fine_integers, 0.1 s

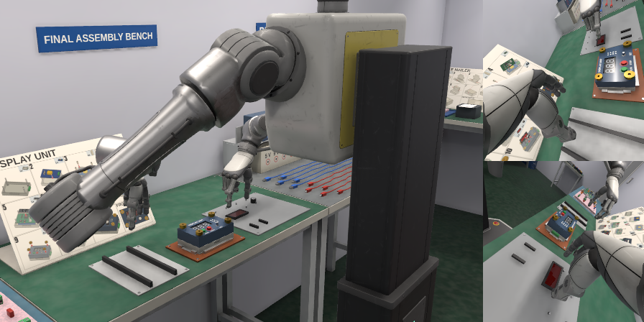R 477 -186 863, 0 0 -100, -3 100 0, 51, tips 11 5 134, 16 97 135, 7 47 80, -11 43 71. L 506 177 910, 0 0 -100, -64 77 0, 84, tips 11 -1 133, 26 -101 135, 7 -101 135, -11 -43 71. Base. Camera -497 899 1418, 64 -72 -28, -75 -66 0
47653,-18614,86276,518,-31375,-57,5097,1104,472,13433,1622,9696,13540,672,4681,7999,-1073,4334,7089,50572,17734,91009,-10705,29521,27,8363,1053,-112,13345,2605,-10095,13519,731,-10095,13530,-1072,-4334,7145,0,0,0

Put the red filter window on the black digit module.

47782,-18623,85891,364,-31460,-14,5094,1069,484,13431,1626,9719,13539,670,4682,8010,-1075,4382,7109,50617,17743,90969,-10707,29518,-14,8395,1071,-121,13348,2604,-10055,13517,730,-10110,13531,-1070,-4333,7154,6,-6,-5
